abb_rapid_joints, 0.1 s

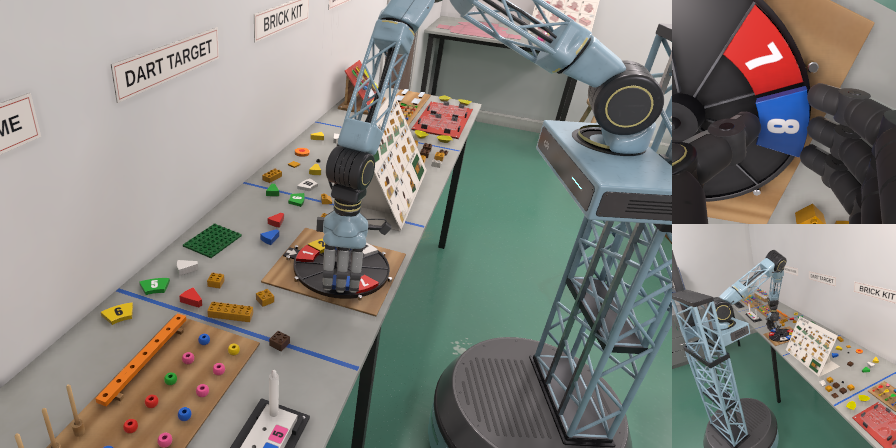R joints 15 59 36 109 -60 31 -27, 658 154 43, 0 7 -100, 3 100 7, 40, tips 0 -32 176, 30 28 178, 0 31 178, -30 27 177. Torso joints 632. Base. Camera 706 1174 826, -2 -85 -53, -100 -1 6
MoveAbsJ [15.1,59.5,35.6,108.9,-60.4,30.8,-27.1], vmax, fine, tool0;
g_MoveTo 39.7;
Set_thumb [0.0,-32.4,175.7];
Set_index [30.3,27.7,177.6];
Set_middle [0.0,30.6,178.3];
Set_ring [-30.3,27.1,177.5];
Set_torso [632.2];
Set_base [0.0,0.0,0.0];

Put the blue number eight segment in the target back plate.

MoveAbsJ [15.2,60.4,35.8,108.2,-59.8,31.5,-27.9], vmax, fine, tool0;
g_MoveTo 25.2;
Set_thumb [0.0,-26.5,174.2];
Set_index [30.3,26.1,177.1];
Set_middle [0.0,25.7,177.3];
Set_ring [-30.3,25.4,176.9];
